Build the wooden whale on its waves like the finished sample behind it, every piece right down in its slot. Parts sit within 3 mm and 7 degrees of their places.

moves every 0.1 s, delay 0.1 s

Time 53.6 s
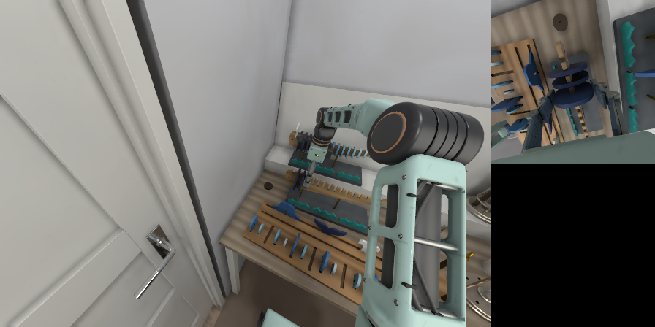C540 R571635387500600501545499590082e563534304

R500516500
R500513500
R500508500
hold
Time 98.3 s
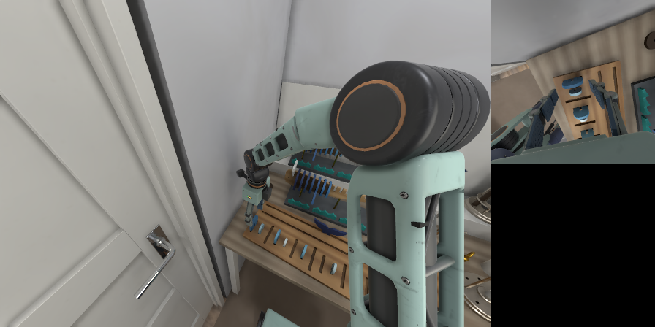C540 R509648348500600500551500586076e538519289

R500508500
R500517500
R499527500
R499531500
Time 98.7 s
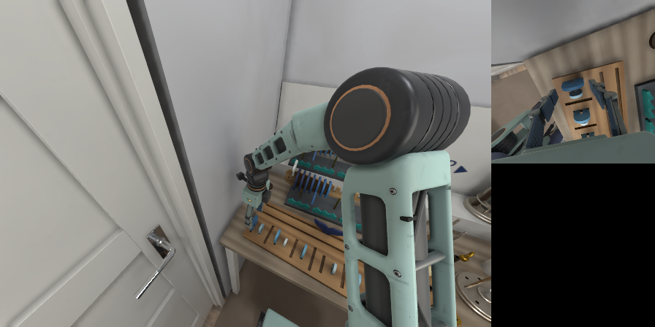C540 R509654348500600500551500586076e538521292

R499527500
R499517500500501500478
R500508500
hold
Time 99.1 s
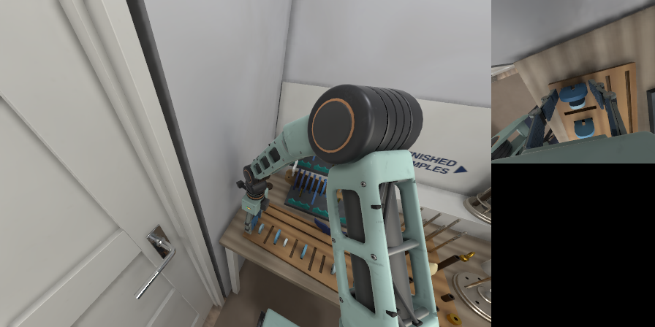C540 R509664348500600499552500586069e536526298

hold
hold
R500499500
R500495500500500500492
R500489500
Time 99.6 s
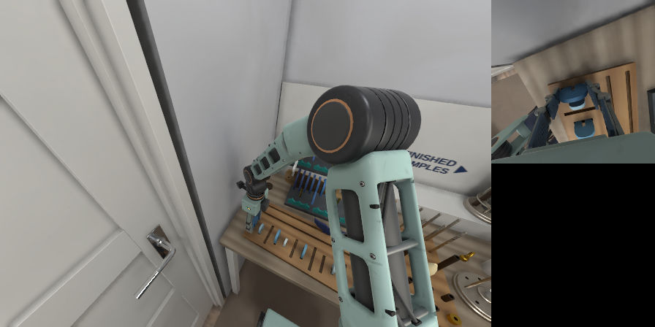C540 R509664348500600500552500586060e536526298

R503480501
R510467503
R519459505500499500500
R528459508
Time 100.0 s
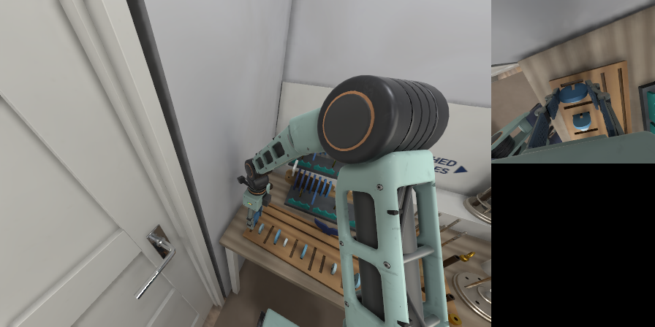C540 R511655349500600500552500586059e538522293

R535464510
R541470512499499500500
R544475513
R545479513500499499500
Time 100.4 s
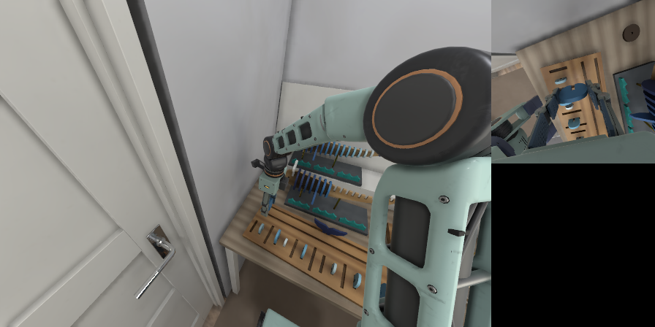C540 R525639353500600500550500586059e546516285

R546481513500498499500
R548482515
R549485515500499500500
R549487514
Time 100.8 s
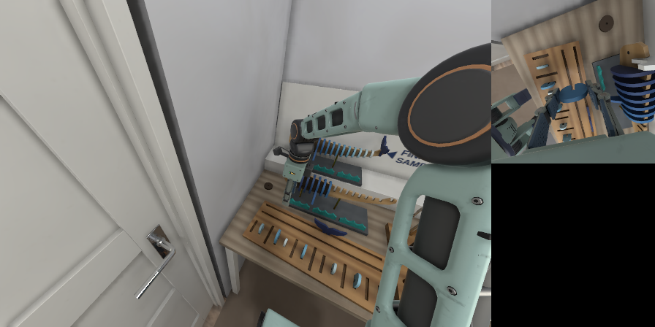C540 R545630359500600499549500587059e553516283

R549488514500499499500
R549488515500498499500
R549489515
R550490515501499500500
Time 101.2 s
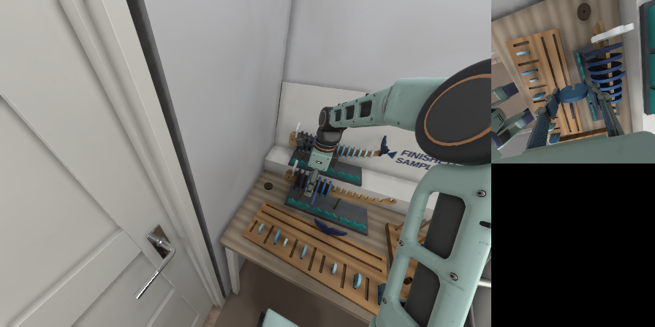C540 R567624366500600499547501588059e560518286

R550492514501499499500
R549495514500499499500
R541499513500499500500
R528504509
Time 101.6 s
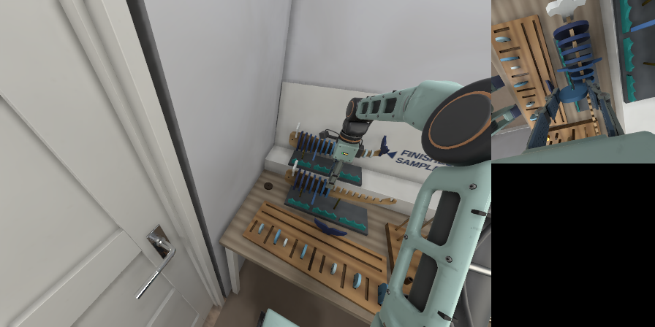C540 R588621372500600499545501589059e569524290

R515506504501499499500
R505504502
hold
hold
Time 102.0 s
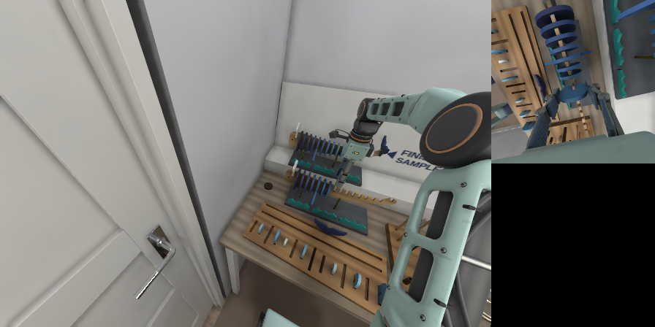C540 R596623374500600500544500590059e573528293

hold
R500505499
R501510499500500501500
R501514499
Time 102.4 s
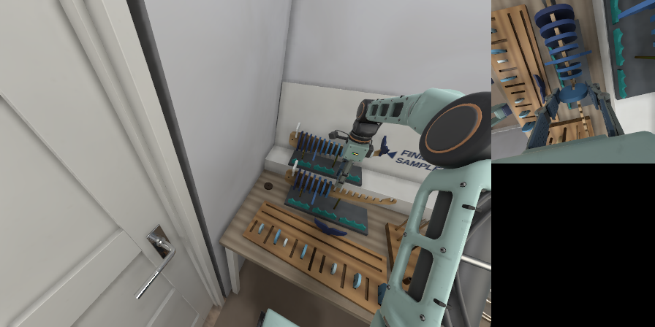C540 R596624374501600500544500590059e573528293

R500516500
R499517500
R500517500
R500516500
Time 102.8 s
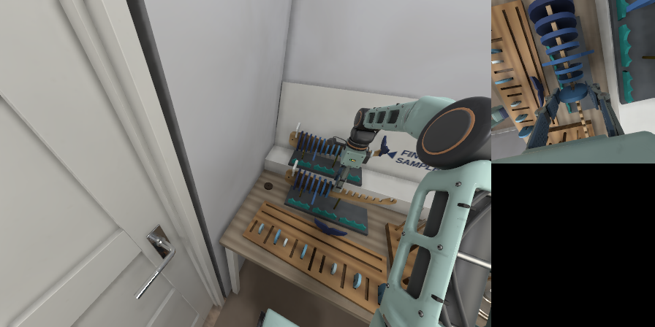C540 R596631374500600500544500590059e574529294

R500516500
R500516500
R500516500
R500515500
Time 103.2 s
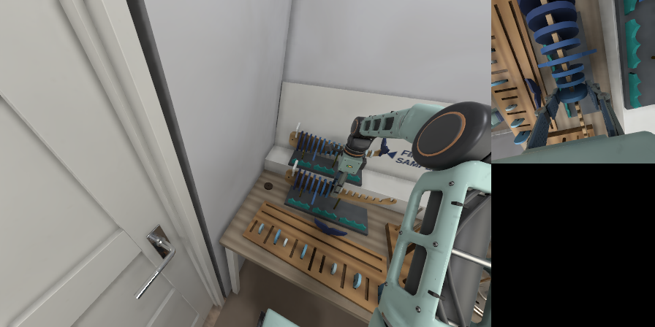C540 R596638374500600500544500590059e575532296

R500512500
R500507500
hold
hold
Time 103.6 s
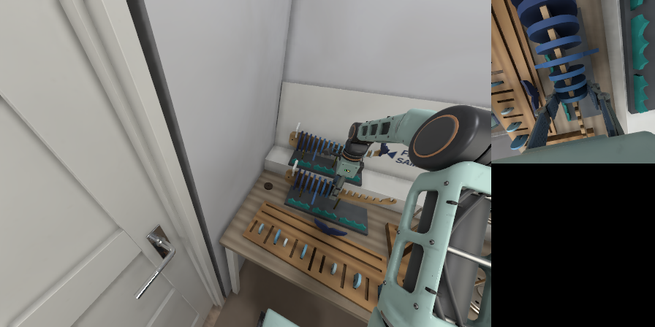C540 R597642374500600500544500590059e576533298

R500501500500500500512
hold
hold
hold
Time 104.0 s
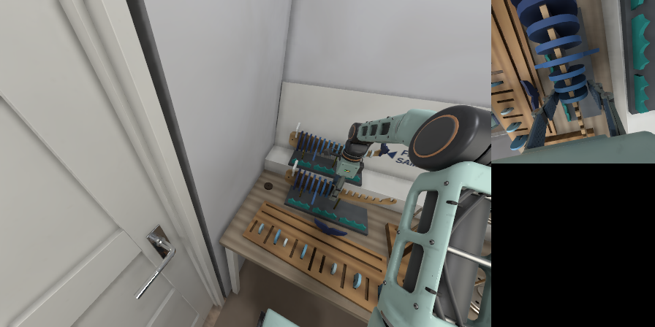C540 R597642374500600500544500590072e576533298

R500496500
R500489500
R500477498
R501464493
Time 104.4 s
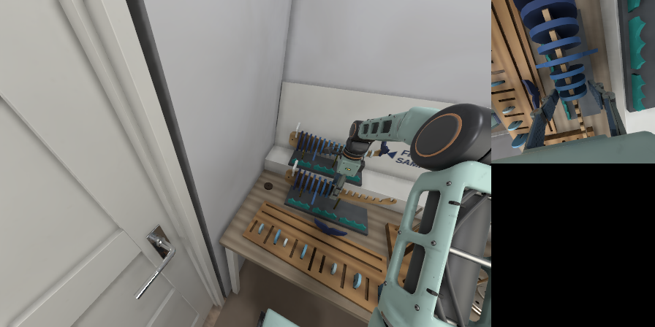C540 R596639374500600500544500590072e576533297

R502460483500501500500
R504465470
R506477459500501500500
R507490453
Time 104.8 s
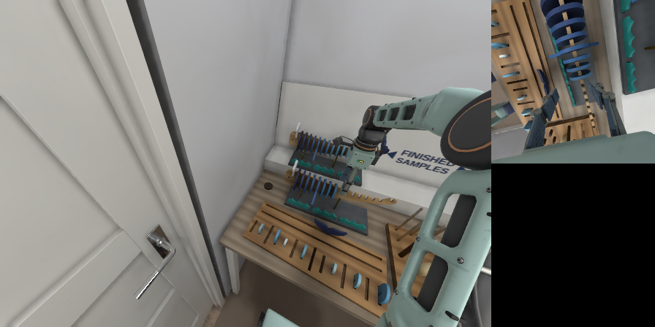C540 R598624365500600500545499589072e573524288

R506501449499502500500
R506509449
R507513451
R507516451499501501500
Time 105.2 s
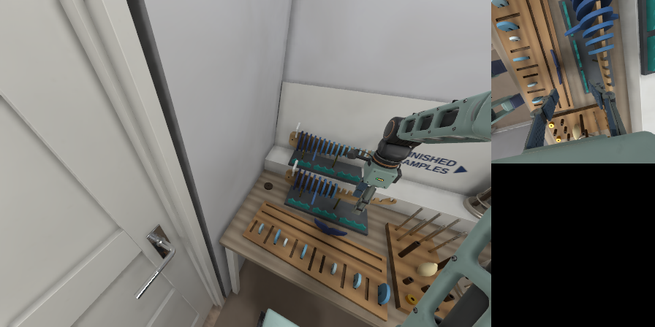C540 R601625343500600501547499588072e570514273

R507518451499502501500
R506520452499502500500
R506520453
R506520453499501500500
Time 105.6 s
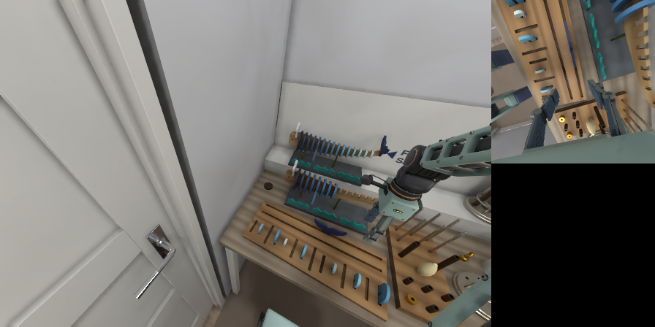C540 R604633322500600500549500587072e567510263

R507520453500502500500
R507522453
R506522454499501500500
R505521456499501500500
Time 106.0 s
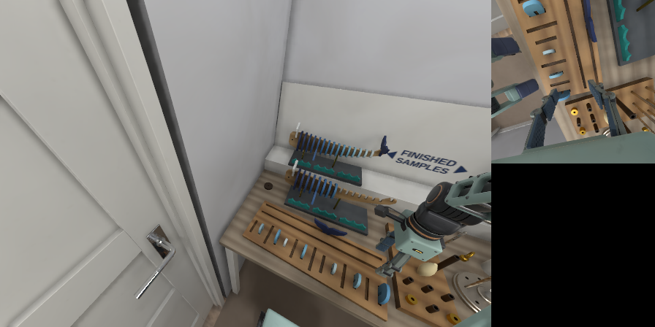C540 R607642302500600501550499586072e567508257

R505519464
R503515476
R501510488499501500500
hold
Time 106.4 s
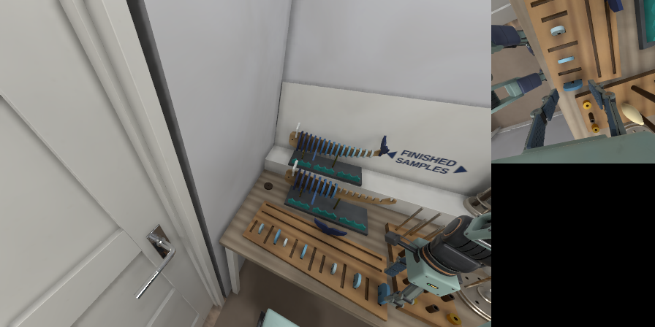C540 R609650289500600500551500586072e569508254

hold
hold
R501500500
R501501500
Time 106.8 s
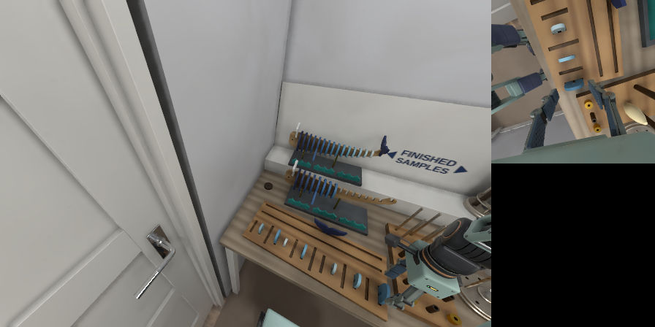C540 R609650288500600500552500586072e570508255

R500506500
R500512500
R502522500
R503529500
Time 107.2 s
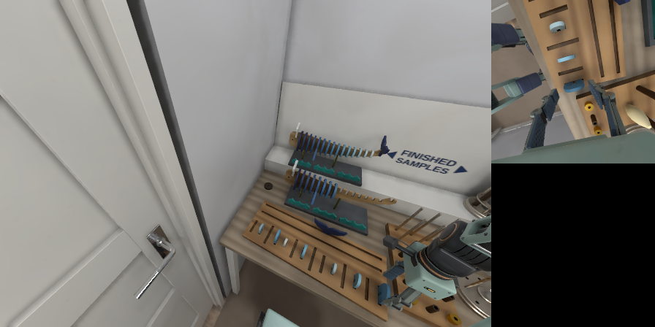C540 R609654288500600500552500586072e572509256

R502526500500499500500
R501518499500499499478
R501510499
R500504500
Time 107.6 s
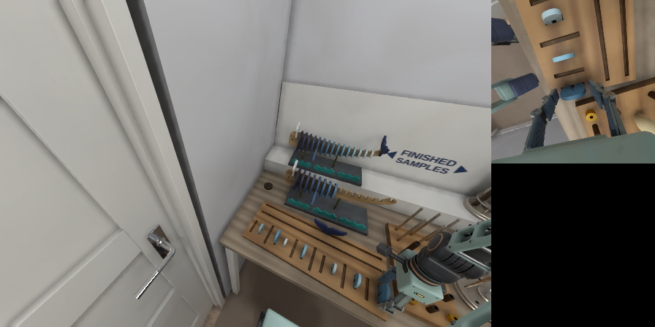C540 R610664288500600499551500586070e581514262

hold
hold
R500499500
R500497500500500500492
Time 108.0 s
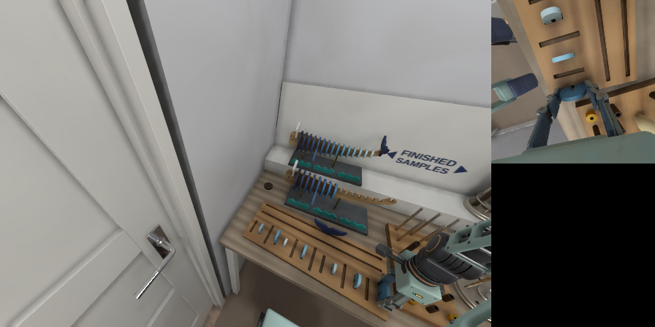C540 R610664288500600500551500586055e581515262

R500491501
R500483503
R499471510
R498462519
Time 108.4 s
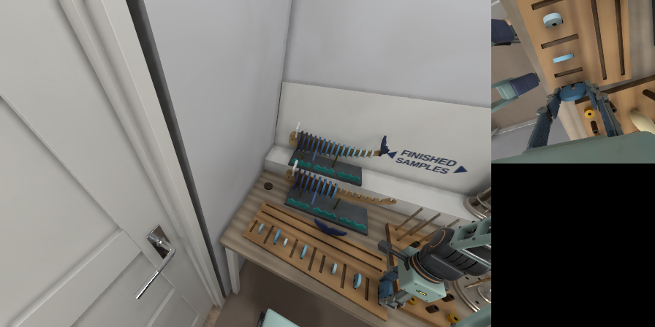C540 R610659289501600500551500586055e578513260

R497461531500499500500
R497466540
R497472545500499501500
R496476547500498501500
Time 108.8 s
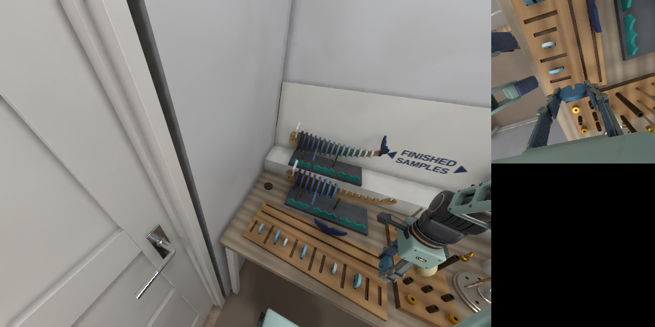C540 R609643303501600499550500587055e568508257

R496479549
R495481551501499500500
R495484551501499500500
R496486550500498500500
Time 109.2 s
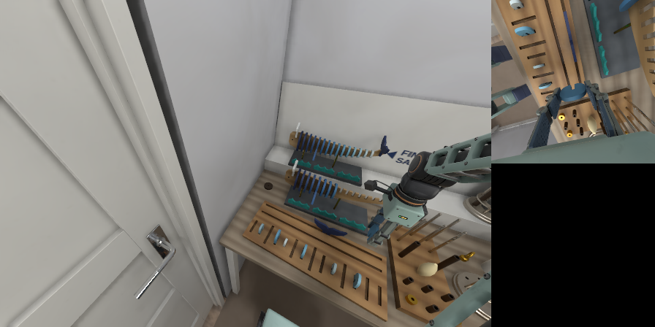C540 R606634324500600499548501588055e569510264

R496486552e504512527
R496486553501498500500
R495487553
R496488552501499499500
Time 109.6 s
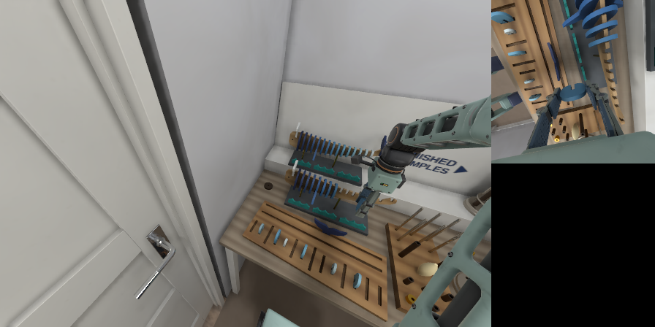C540 R604627347500600499546501589055e571515275

R496489550500499499500
R496491547501499500500
R497496535501499500500
R498500523
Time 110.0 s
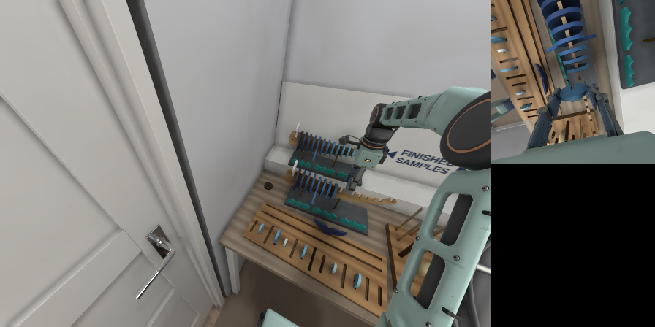C540 R602623368500600499545501589055e574524288

R499501511
hold
hold
hold
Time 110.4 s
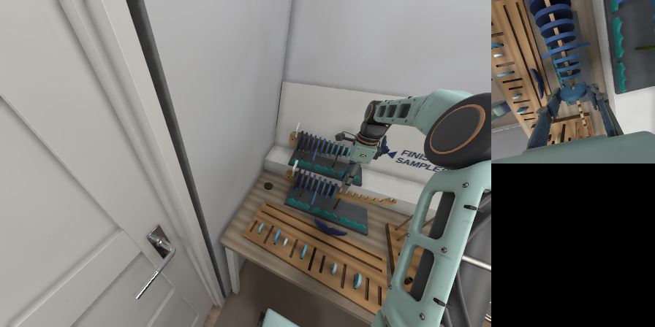C540 R602624372501600499545500590055e574528292

R501506499501499500500
R501512499
R501516499
R500517500
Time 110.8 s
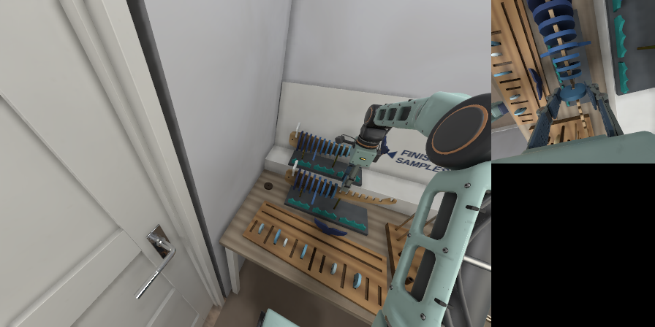C540 R602627371501600500544499590055e574528292

R500519500
R500519500
R500518500
R500518500
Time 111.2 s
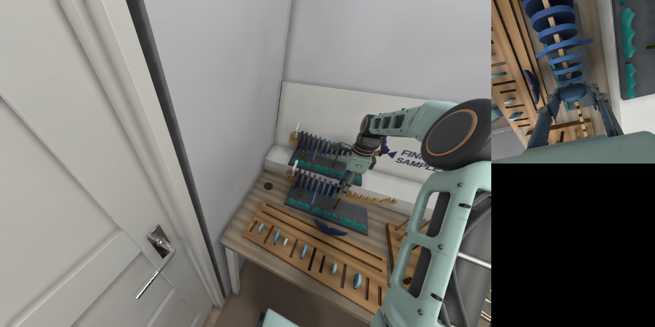C540 R602635371501600500544500590055e576530294

R500518500
R500515500
R500508500
hold
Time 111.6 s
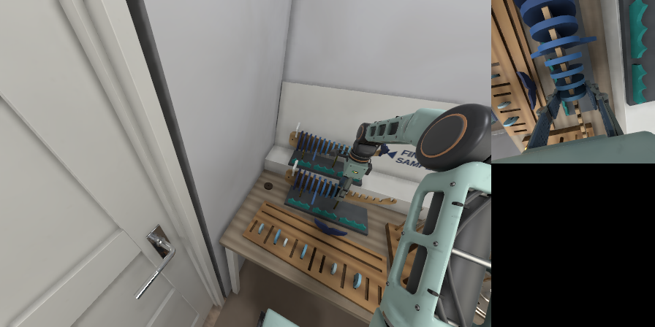C540 R602642371501600500544500590055e577532296

hold
R500501500500500501512
hold
hold
R500499500
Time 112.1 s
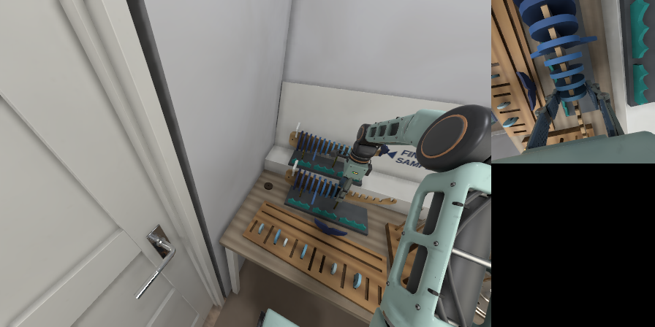C540 R602642371500600500544500590064e577533296

R500498500
R500492500
R500483500
R497469499
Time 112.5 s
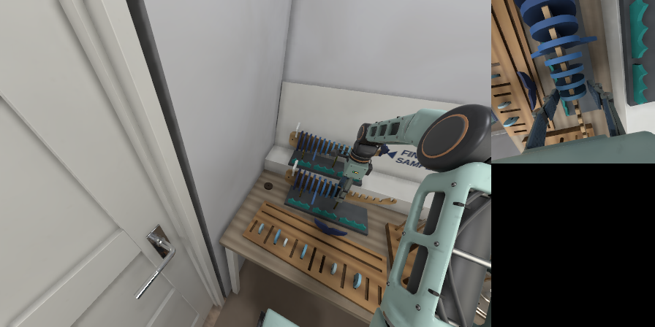C540 R602641371500600500544500590067e577532296

R492460496
R480465489
R467477482500501500500
R458492478
